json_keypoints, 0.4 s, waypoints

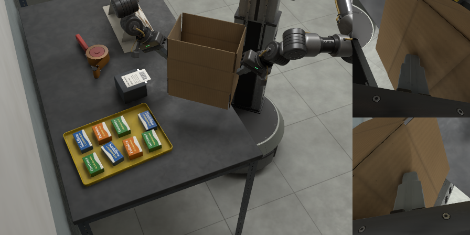R 468 -240 258, -21 60 -77, -11 -80 -59, 0. L 451 54 257, -17 -62 -77, 18 -79 59, 0. Base. Camera 1635 272 1397, -59 -25 -77, -36 93 -2
{"right": {"points": [493.5, -311.8, 350.0, 469.1, -231.7, 263.4, 466.8, -247.7, 251.6]}, "left": {"points": [470.7, 128.3, 349.7, 452.6, 46.3, 263.3, 448.9, 62.0, 251.5]}, "base": [0.0, 0.0, 0.000]}

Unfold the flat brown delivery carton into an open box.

{"right": {"points": [492.9, -309.7, 349.5, 468.3, -228.9, 263.7, 466.1, -244.7, 251.8]}, "left": {"points": [470.7, 125.6, 349.5, 452.6, 42.8, 264.0, 448.9, 58.4, 252.0]}, "base": [0.6, 0.0, 0.010]}
